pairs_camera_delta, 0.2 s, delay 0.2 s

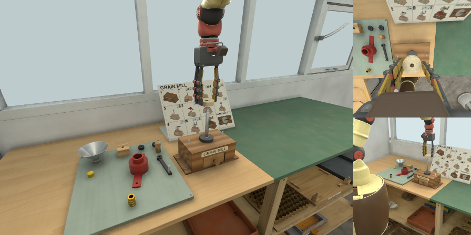R 114 -76 627, 3 93 38, 92 -17 35, 56. Base. Camera 428, -2 -92 -38

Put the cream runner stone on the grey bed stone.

position x=+4 y=+6 z=-7 rotation rx=-0.1 ry=+0.0 rz=+0.0 grip=-9
